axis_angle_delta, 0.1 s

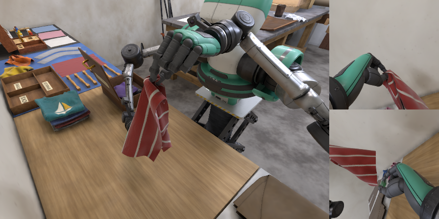R 517 52 169, -27 94 21, 96 28 -3, 7, tips 15 31 124, 16 63 125, 6 43 75, -10 40 66, -21 39 60. L 549 133 461, 72 -9 -68, -69 -8 -72, 0, tips 15 -41 122, 17 -55 124, 7 -45 63, -10 -43 56, -22 -42 51. Base. Camera 749 384 641, -51 -59 -63, -75 66 0

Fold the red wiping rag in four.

right position: -0.2 0.6 0.1; gripper: 0.8; thumb: 0.0 0.0 0.0; index: 0.0 0.0 -0.1; middle: 0.0 0.0 0.0; ring: -0.1 0.0 0.1; little: 0.0 0.1 0.0
left position: 0.0 0.0 0.0; thumb: 0.7 -3.8 -2.4; index: 0.8 3.6 -2.4; middle: 0.0 0.0 0.0; ring: 0.0 0.0 0.0; little: 0.1 0.0 0.1
base: 0.0 0.0 0.0
